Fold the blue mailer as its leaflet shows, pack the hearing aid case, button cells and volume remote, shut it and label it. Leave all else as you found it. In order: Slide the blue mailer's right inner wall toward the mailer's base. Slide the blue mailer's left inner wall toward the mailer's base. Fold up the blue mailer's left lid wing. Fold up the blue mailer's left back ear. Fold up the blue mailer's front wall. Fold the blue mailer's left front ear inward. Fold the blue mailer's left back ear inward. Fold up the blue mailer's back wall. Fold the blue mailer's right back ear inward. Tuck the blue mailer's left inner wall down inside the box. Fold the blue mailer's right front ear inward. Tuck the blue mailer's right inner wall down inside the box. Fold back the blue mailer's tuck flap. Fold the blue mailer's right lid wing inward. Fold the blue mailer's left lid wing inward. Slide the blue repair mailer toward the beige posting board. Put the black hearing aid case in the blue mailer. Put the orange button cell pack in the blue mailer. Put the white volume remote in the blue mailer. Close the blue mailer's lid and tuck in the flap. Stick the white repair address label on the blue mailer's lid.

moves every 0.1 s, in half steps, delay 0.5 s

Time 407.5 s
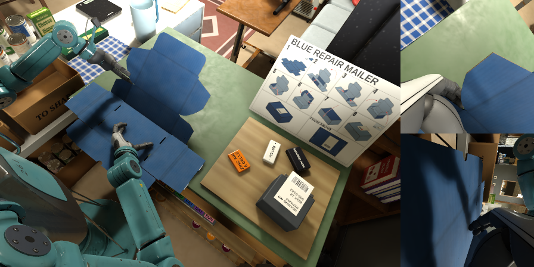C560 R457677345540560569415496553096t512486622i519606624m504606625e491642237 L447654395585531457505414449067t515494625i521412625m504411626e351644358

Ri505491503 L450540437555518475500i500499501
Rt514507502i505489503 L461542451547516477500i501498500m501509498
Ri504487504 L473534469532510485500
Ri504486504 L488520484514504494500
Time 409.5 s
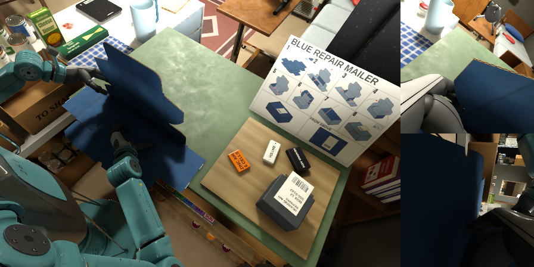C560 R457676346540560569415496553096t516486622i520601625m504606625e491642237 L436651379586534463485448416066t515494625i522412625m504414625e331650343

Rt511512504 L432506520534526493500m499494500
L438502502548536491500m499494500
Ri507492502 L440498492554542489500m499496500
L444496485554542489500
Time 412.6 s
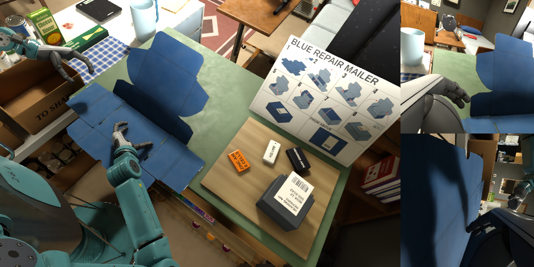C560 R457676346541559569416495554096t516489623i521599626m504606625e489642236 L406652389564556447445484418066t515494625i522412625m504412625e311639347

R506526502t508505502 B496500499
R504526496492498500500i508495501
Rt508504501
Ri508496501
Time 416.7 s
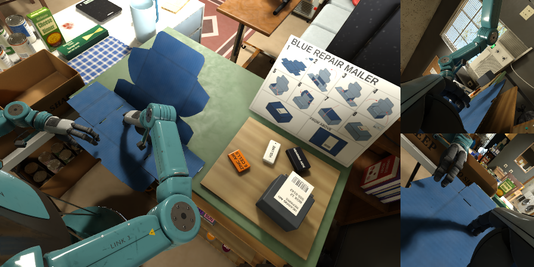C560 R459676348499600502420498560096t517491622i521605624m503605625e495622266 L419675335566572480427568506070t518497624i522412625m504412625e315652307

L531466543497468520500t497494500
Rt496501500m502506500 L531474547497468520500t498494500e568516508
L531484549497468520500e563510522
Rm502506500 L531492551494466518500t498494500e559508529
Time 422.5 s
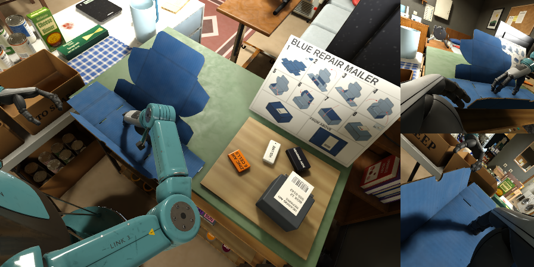C560 R458676348498600502421498561096t515490623i521606624m504607625e494622266 L384665356570548447440500420066t515493624i522412625m504412625e289635309

L532566485498502498500
Rm502496501 L549554477
L559522476500502498500
L558492503502500498500
L553476531504500498500
L555472541506500498500
L563474530508500496500e545526531
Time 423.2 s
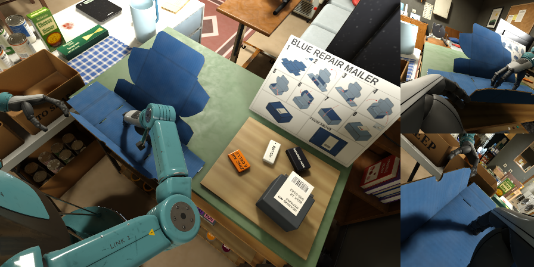C560 R458676348498600502421497561096t515490623i521606624m504607625e494622266 L389673353570547446439500421066t515493624i522412625m504412625e293638308

L568480510508500494500i500499500e548528515
Rm501496502 L570486492508500494500t500498500i500501500m500503500
L558494483506498494500t500495500i500503500m500501500
L544500481506498496500t500489500i500507500m500503500
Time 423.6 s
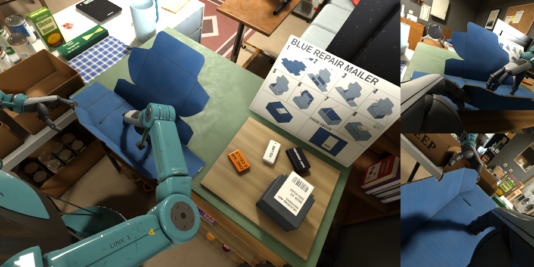C560 R458676348499600502421498561096t515490623i521606624m504607625e494622266 L400671355571547447439502421066t515493624i521413625m504412625e299643311

L530504483504500498500t501479498i500514499m500507499
L522504487t501477497i500515499m500509499
Rt496503500 L516506488502500498500t502478495i500516497m500511498
Rm502495502 L514506488t500507501i500497501m500501501
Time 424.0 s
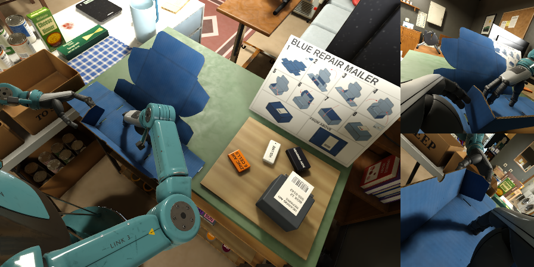C560 R458676348499600502421498561096t515490623i521606624m504607625e494622266 L414667356572547449439509421064t515493624i521414625m504414625e308648316

L512506488502500498500t500509502i500497501
L510508490t500505502i500499501m500498501
L506508490502500500500t500496500i500504500
L506508490502500500500i500504500m500502500
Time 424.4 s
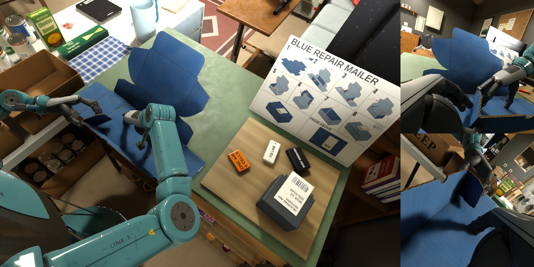C560 R458676348498600502421498561096t515490623i521606624m504607625e494622266 L420668352573547451439512421033t515473623i521429625m504422624e312651314

Rm501495502 L506508490502500498500t500495499i500504499m500503499
L504508492m500503500
L504508494t500497500i500503500
Rm501494502 L504506494t500498500
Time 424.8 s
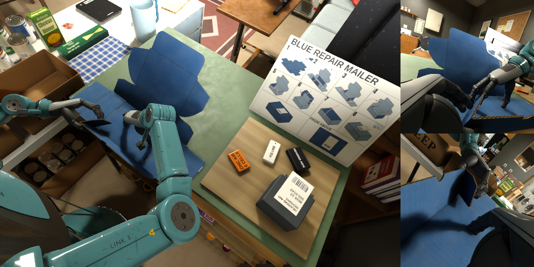C560 R458676348499600502421498561096t516491622i521606624m504607625e495622266 L422668350574546452440514421038t516477624i521428625m504422625e314651312

L504506494502500500500t500498500m500501500
L504506494t500497500i500502500m500502500
L504506494502500498500i500502500m500502500
L502506496i500503500m500502500
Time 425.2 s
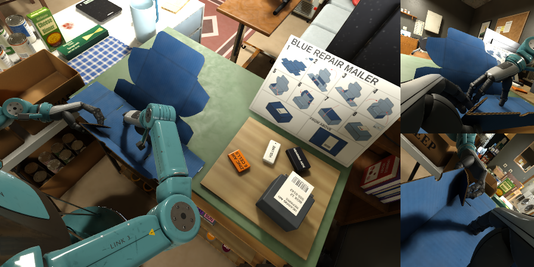C560 R458676348498600502421497561096t516490622i521606624m504607625e495622266 L422670348575546452440516422028t516472623i521432624m504425625e314652310

L502506496t500498500m500502500
L502504496i500503500m500502500
L502504498502502500500t500498500m500502500
Lt500498499i500503499m500502499
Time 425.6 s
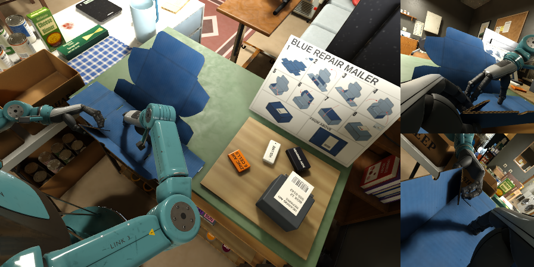C560 R458676348498600502421497561096t515490622i521606624m504607625e495623266 L423671346575547453440517422023t516469623i521434625m504427625e314652309

L502502502500500500500t500497499i500503499m500503500
Lt500496499i500503499
Lt500495499i500503499m500502500
Lt500494499i500504499
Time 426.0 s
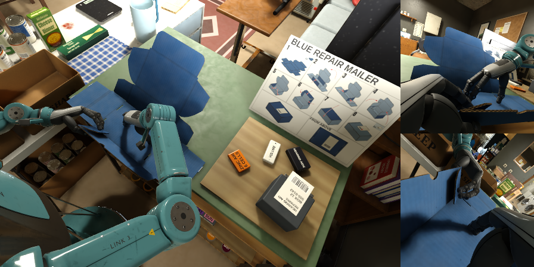C560 R458676348498600502421497561096t515490622i521606624m504607625e495623266 L423672345575546453440518422019t516467623i521437625m504429625e314652308

Lt500496499m500501499
Lt500499500i500501500m500501500
Rm501494502 Lt500501500i500499500m500500501
Lt500501500i500498500m500499500
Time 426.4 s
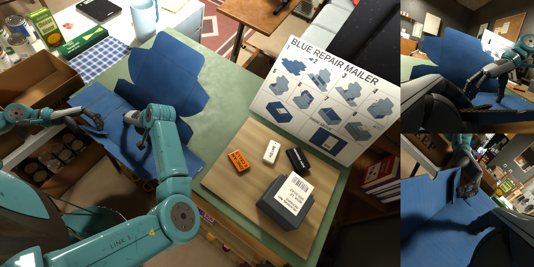C560 R458676348498600502421497561096t515490622i521606624m504607625e495623266 L423672345575546453440518422014t516465623i521439624m504432625e314652308

Lt500502500i500498500m500498500
Lt500503500i500498500m500497500
Rm501493501 Li500498500m500498500
Lm500501500
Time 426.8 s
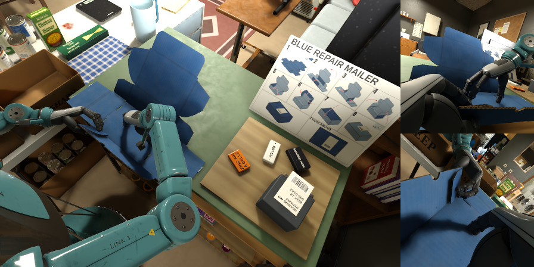C560 R458676348498600502421497561096t515490622i521606624m504607625e495623266 L423672345575546453440518422011t516463623i521440624m504433624e314652308

Lm500503500
Lt500502500i500498500m500501500
Lt500508501i500493501m500497500
Lt499509501m500496500
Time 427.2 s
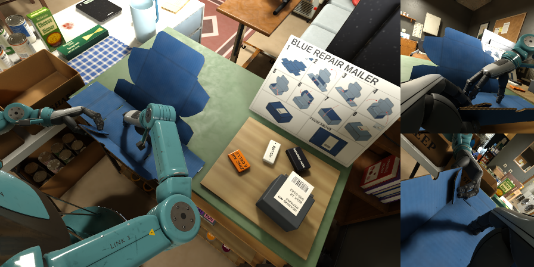C560 R458676348498600502421497561096t515490622i521606624m504607625e495623266 L423672345575546453440518422017t516466623i521437624m504431625e314652308

Rm502493502 Lt499508501m500496501
hold
Rm502493503
R504524494 Li500499500m499500500
